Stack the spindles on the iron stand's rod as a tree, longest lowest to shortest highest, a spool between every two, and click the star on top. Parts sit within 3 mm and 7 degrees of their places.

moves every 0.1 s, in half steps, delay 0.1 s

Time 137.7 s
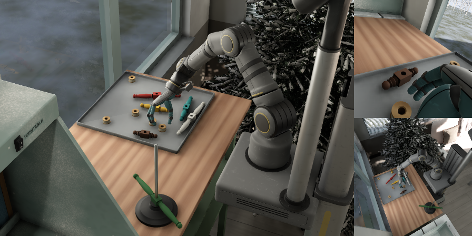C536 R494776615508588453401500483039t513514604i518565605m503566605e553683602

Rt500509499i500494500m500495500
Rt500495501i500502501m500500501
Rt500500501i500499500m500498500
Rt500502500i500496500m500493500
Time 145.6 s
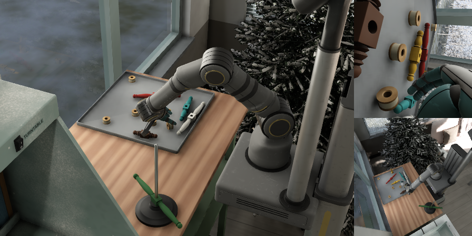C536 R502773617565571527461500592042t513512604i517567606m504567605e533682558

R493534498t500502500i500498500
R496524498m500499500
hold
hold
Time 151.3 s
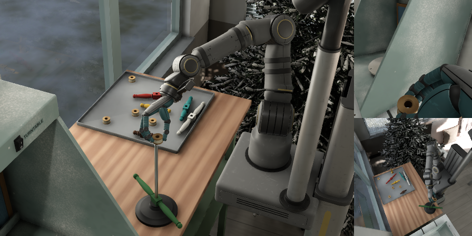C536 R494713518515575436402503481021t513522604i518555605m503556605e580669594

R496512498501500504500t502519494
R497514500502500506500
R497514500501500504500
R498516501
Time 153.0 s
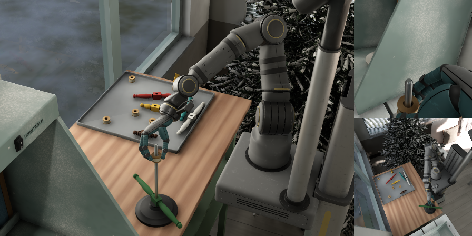C536 R493734517513576436402500481021t513522604i517555605m504557605e571672598

R501638502t503525490i499482493
R501632502t503526490m500491497
R501622502i500482493
R501598502
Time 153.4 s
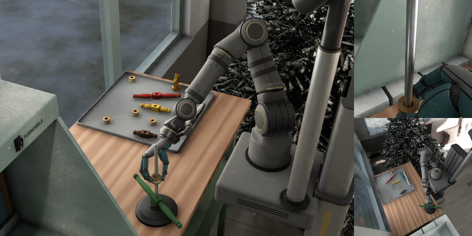C536 R493755517513575436402500481020t513523604i516555605m504556605e558680602

R501572502t502520493i500486496m500493498
R501542502t500507498i500495499m500498499
Rt500499500i500501500m500501500
R501508502t500499500i500501500m500501500
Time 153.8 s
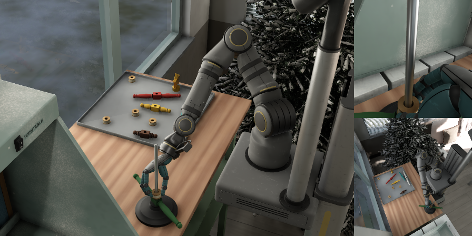C536 R493766517513576436402500481022t513522604i517556605m503557605e552685603

Rt500499500i499502500m500502500
Rt500498500i499502500m500502500
Rt500496500i499504500m500504500
hold
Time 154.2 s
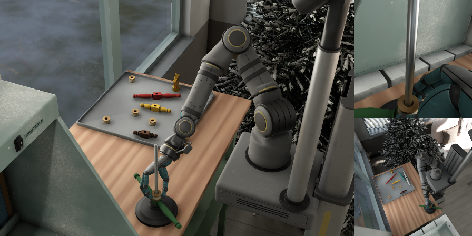C536 R494767517513576436402500481027t513520604i516559606m503560605e552685603

Ri501502500m500502500
hold
hold
Ri501500500
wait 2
R495484517t500495500i500506500m500505500
R493468536t500494500m500506500
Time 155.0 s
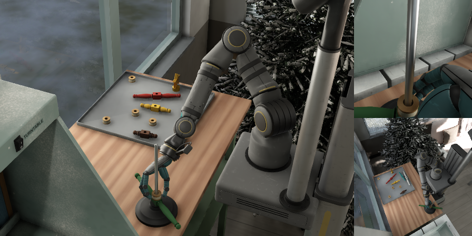C536 R494766517513576436402500481033t513516604i517561606m503562605e552685603

R490454567506504501500i500505500
R492452594514508501500
R495464617525514503500
R499482632535520502500t500504500i500497500m500497500
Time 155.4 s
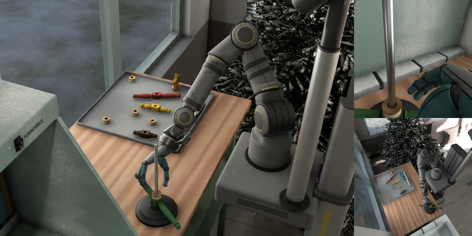C536 R492760528511578439401500483044t513511604i517567606m503568605e564680605

R507498639541524500500t500506500i500495500m500495500
R511506640544526500500i500495500m500495500
R518508640544526498500t500504500i500495500m500495500
R522510639546526496500i500497499m500499500
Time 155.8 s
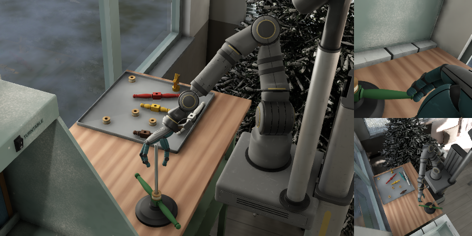C536 R493760549503590456400501496034t513516604i517563606m503563605e576670596

R527510638546524496500t501512498i500491498m500496499
R531512634546524493500t500499500i500499500m500499500
R537512635545524492500t500508498i500495499m500496499
R543510632545526489500t499496501i500504501m500500501
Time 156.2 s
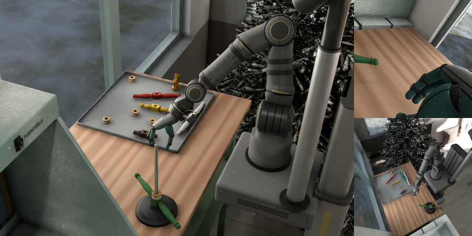C536 R497761571501598478401503510025t513521604i517557605m503560605e582664583

R546510630545526489500
R551512626544526488500t500496501
R551514621540524486500
R554516614537522485500
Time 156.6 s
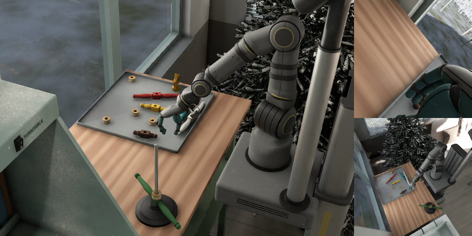C536 R504762592504600502403504524028t512519604i517560605m503560606e582661569

R550516606534520485500
R548514600531520485500
R544512596531518485500
R541516595531518488500
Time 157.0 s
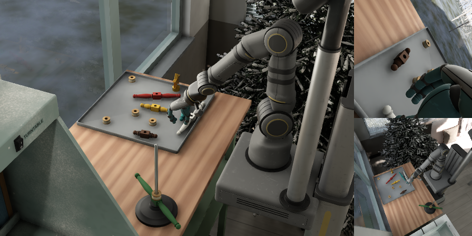C536 R512765608514597518407507535029t513519604i517560605m503560606e577660566

R541528598528516490500
R535536590522512492500
R528540573
R518534547507504497500
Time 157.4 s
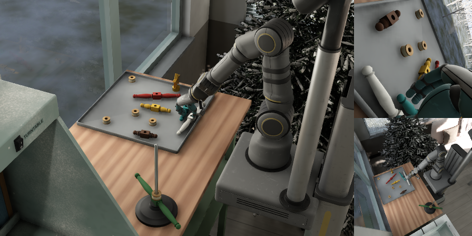C536 R519769623522593530410507544029t513519604i517560605m503560606e570662569

R510522525
hold
R501504504
hold
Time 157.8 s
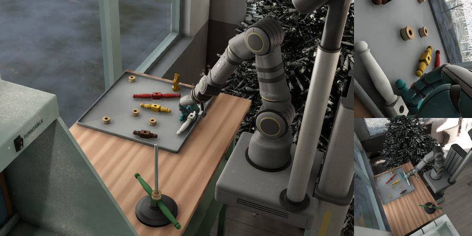C536 R521773627523592532411507545029t513519604i517560605m503560606e567663571

hold
hold
R499510506
R501522507500498500500
R499528508
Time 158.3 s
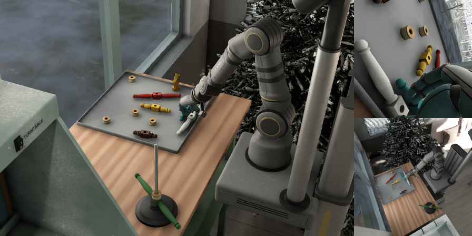C536 R521773628523592532411507545029t513519604i517560605m503560606e566663572

R501528507t500503500i500497500m500496500
R498520507t500508500i500491500m500494500
R497512505t500505500i500494500m500494500
Rt500504500i500494500m500494500
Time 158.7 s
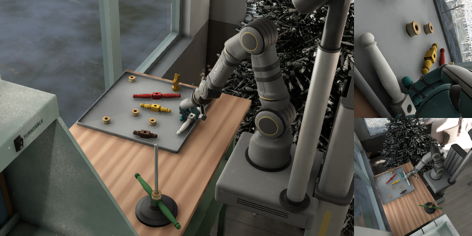C536 R521777629523592532411507544020t512523604i517555606m503556606e563664575

Rt501500500i500498500m500499500
Rt502511497i500492497m500497498
Rt503521493i500487495m500494497
Rt504529488i499482492m500491496
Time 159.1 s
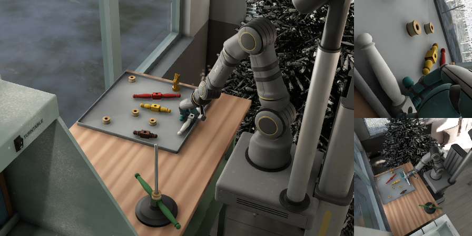C536 R521778629523592532411507544016t512524604i518552605m503553605e563665576

Rt503522492i499487495m500494497
Rt502519494m500495498
hold
R498496501t502519493
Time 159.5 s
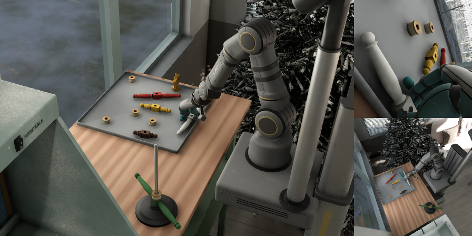C536 R521778629523592532411507544016t512524604i517553605m503553605e563665576

R498478501
R500458500
R498444494
R496436485500498500500
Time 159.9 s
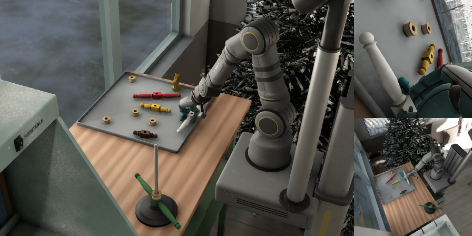C536 R521773629523592532411507544016t513525604i517553605m503553605e566663572

R494436479
R490434469501496502500t502520493i500486495m501494498
R486426447500492500500t502523491i500484494m501493497e598490477
R481416420498488501500t502526489i500482493m501492496
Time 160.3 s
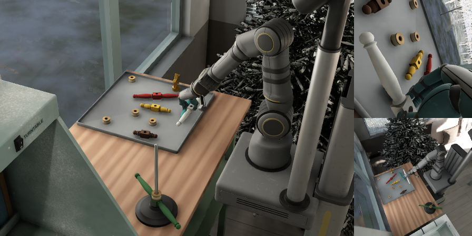C536 R519762625522591534410506543015t512525604i517553605m503553605e577660567

R479412398496484498500t503527488m500491496
R478410387496482498500
R478408384496482498500t503526489
R476406385496482498500
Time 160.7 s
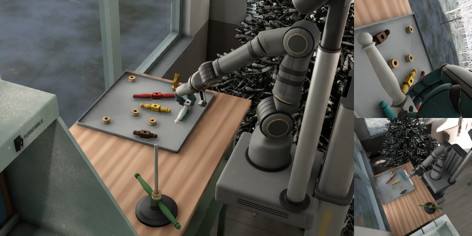C536 R515748609519592535406506535015t512525604i518553605m503553605e596662566

R476404388496482498500
R476404388499482498500
R475404386499482498500e529514526
R475404386500482500500
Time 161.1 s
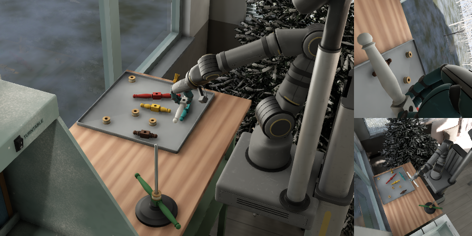C536 R512734591516592536404507526015t512525604i518553605m503553605e605665569

R472406383498482501500
R471412382498484501500
R472420376499484498500
R471430372499484498500
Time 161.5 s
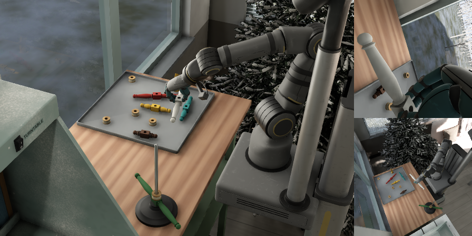C536 R507720573512592537402506517015t512525604i518553605m503553605e604665571

R470440367499484498500
R469450363497484500500
R466462360498484501500
R467472357498484501500
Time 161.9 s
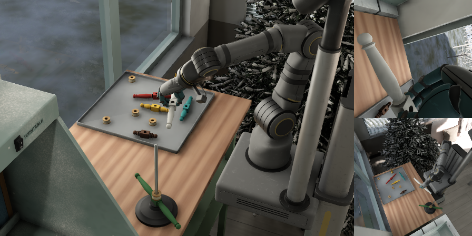C536 R502711552509592537401507508015t512525604i518553605m503553605e596662568

R465484356498486501500
R467494357497486500500
R467504364497488500500
R470510375497490500500
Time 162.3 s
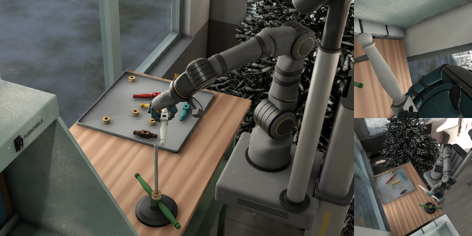C536 R497709530507593537400507501015t512525604i518553605m503553605e584660561

R478512400498492501500
R484510426
R489506458498496501500
Rt502519493i499486495m501494498
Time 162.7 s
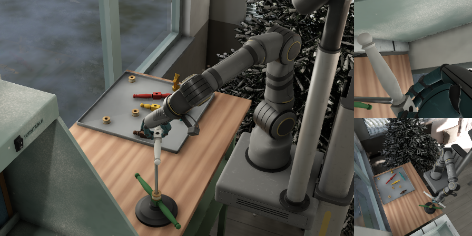C536 R494711516505593537400506498015t512525604i518553605m503553605e575661555

Rt502518494
hold
Ri500486495
hold
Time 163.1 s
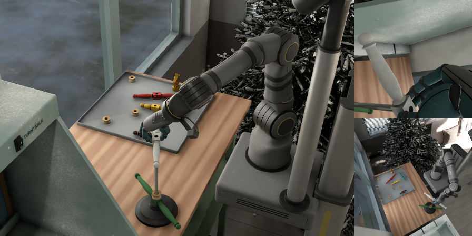C536 R493711515505593537400506497016t512525604i517553605m504553605e575661555

hold
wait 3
R501506504498500501500
R501516504495500504500
R501524504
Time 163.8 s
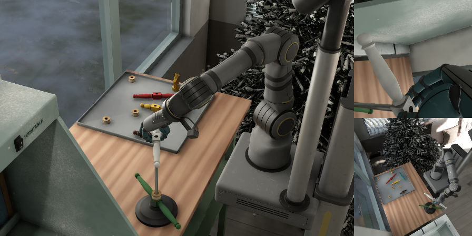C536 R493712515504593537400506497016t512525604i517553605m504553605e575661555

R498532504
R498550504
R500572503
R500600503
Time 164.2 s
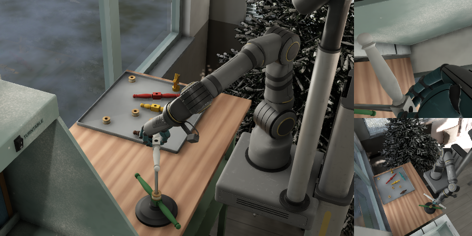C536 R493717515503594535400504497016t512525604i517553605m504553605e575661555

R500622503
R500638503t503520493i500486495
R500644503t504523491i500484494m500493497
R503642503t504526489i499482492m500492496
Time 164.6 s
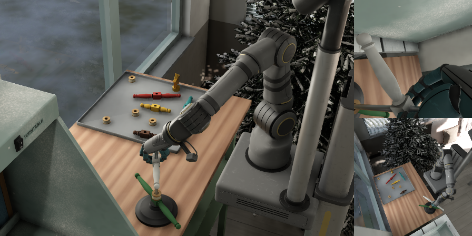C536 R493736515503593535400504497016t512525604i518553605m504554605e570662552

R503632503t504527488i499481492m500491496
R503606503t503524490i499483493m500492497e461516465
R501578502t503520493i499487495m500494498
R500546503t501507498i498495498m500498499
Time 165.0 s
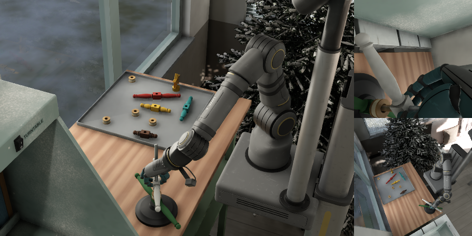C536 R493756515503593535400505497015t512525604i519552605m504554605e563664547

R500524503t500499500i499501500m500500499
Rt500499500i499501500m500501500
Rt500499500i499502500m500502500
Rt500498500i499502500m500503500
